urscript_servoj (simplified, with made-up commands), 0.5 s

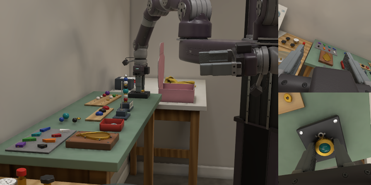R joints 99 71 13 56 0 41 130, -16 -698 941, 0 0 -100, -75 -66 0, 42. L joints 55 39 38 125 -92 -85 -10, 344 206 1161, 78 -62 -7, -60 -77 21, 94. Torso joints 891. Base. Camera 982 945 1245, -51 -84 -17, -86 52 1
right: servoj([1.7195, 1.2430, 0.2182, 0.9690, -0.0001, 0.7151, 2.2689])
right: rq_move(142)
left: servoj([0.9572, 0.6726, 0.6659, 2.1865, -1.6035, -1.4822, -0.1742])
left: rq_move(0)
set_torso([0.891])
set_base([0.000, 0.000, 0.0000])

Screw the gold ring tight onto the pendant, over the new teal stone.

right: servoj([1.7186, 1.2466, 0.2173, 0.9610, -0.0102, 0.7242, 2.7172])
right: rq_move(164)
left: servoj([0.9576, 0.6724, 0.6663, 2.1869, -1.6038, -1.4821, -0.1750])
